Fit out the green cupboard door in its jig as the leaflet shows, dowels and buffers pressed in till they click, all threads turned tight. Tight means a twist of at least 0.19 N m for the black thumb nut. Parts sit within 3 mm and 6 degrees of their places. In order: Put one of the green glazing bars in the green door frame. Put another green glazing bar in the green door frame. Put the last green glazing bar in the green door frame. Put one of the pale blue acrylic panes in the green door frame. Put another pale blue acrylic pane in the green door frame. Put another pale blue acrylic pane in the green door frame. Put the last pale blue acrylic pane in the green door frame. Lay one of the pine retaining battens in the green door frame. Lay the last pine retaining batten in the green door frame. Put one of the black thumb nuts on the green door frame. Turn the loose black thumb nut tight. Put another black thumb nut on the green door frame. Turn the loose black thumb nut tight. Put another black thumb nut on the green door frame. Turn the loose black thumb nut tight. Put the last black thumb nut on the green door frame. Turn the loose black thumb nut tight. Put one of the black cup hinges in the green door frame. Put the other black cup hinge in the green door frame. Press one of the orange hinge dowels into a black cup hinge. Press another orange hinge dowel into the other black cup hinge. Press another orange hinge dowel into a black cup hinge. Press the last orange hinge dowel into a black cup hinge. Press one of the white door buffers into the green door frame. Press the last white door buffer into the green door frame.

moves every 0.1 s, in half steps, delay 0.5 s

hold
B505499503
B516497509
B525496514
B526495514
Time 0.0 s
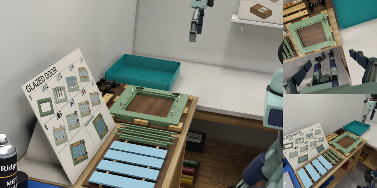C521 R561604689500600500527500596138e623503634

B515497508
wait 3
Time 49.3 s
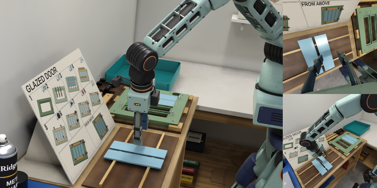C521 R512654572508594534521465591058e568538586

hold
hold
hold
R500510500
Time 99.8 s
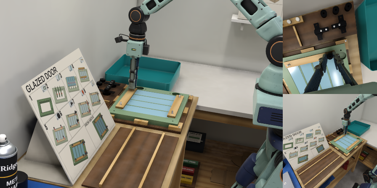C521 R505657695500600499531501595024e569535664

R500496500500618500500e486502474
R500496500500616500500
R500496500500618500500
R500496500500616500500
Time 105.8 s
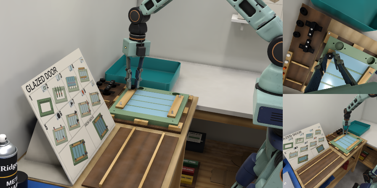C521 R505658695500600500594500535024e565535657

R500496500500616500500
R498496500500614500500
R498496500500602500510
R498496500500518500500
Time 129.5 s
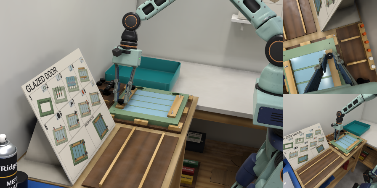C521 R495657652495597478403500523024e570538670

R500498498514414512500
R500498500513416508500
R500500498513416506500
R500498498513414506500
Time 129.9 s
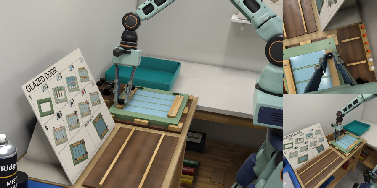C521 R495657652496598479401499513025e570538670

R500498498513414504500
R500500498512418502500
R497500496510424500500
R500500498506452499500
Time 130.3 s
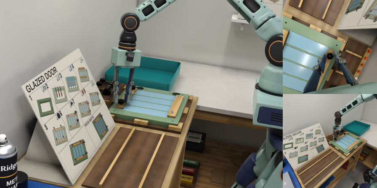C521 R495657651498599487414492450034e569540670

R500498500502480500500
hold
hold
hold
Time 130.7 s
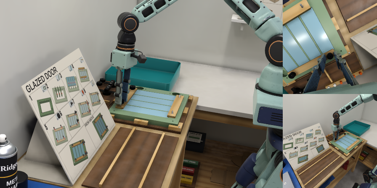C521 R495657651500600497463497407034e568541671

R500502500500550500484
R500500502500600500500
R500498500500614500500
R500500502502616500500
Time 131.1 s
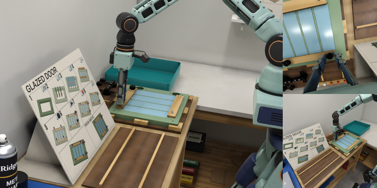C521 R495657651501600499484500401034e567542671

R500500500502618500500
R500500502502616500495
R500498502500616500500
R500498502500616500500e496490470
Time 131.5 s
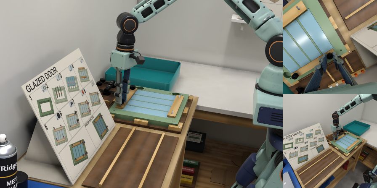C521 R495657651500600499440499420023e567540668

R500498502502618498500
R500498500500616498500
R500498500500618500500
R500498500502616500500
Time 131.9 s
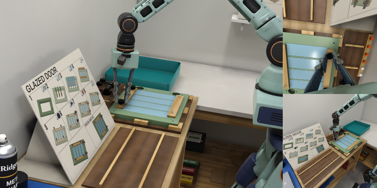C521 R495657651500600499400500496022e566536660

R500498502500614498500
R500498502500614500500
R500498502502616500500
R500498500502618500500
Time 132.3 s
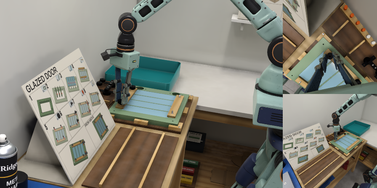C521 R495657651500600499435501576022e565533652

R500498500500618500500
R500498502500614500500
R500496502502616500500
R500496500502618500500
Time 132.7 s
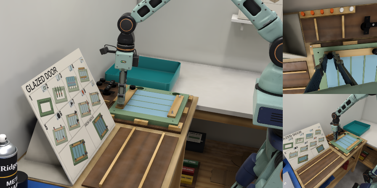C521 R495657651500600499517501598022e563532644

R500496500500616500500
R498496500500616500500
R498496500500618498500
R500496500500614500500
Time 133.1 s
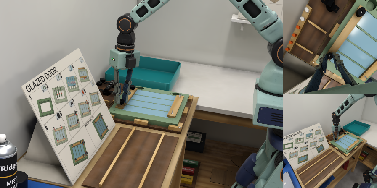C521 R495657651500600499588500548022e562532636

R500496500502616500500
R500496500502602500511
R498498500500518500500
R500498502500428500500
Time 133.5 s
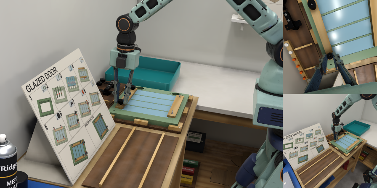C521 R495657651500600499592499462022e560533627

R502502502502390500500
R502502500502384500500
R502500498500382498500
R500500500500382500500
